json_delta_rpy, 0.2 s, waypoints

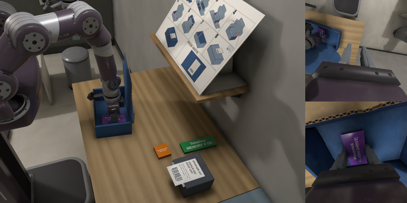R 403 -75 17, 1 0 -100, 15 99 1, 54. L 314 189 303, 0 0 -100, -1 100 0, 30. Base. Camera 271 -818 846, 28 66 -69, 94 -34 5

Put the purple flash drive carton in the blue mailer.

{"right": {"position": {"x": -0.5, "y": 0.3, "z": -0.8}, "grip": 0.71}, "left": {"position": {"x": -0.1, "y": 0.0, "z": 0.0}, "rotation": {"roll": 0.1, "pitch": 0.0, "yaw": 0.0}}, "base": {"forward": -0.1, "left": 0.2, "turn_left": 0.0}}
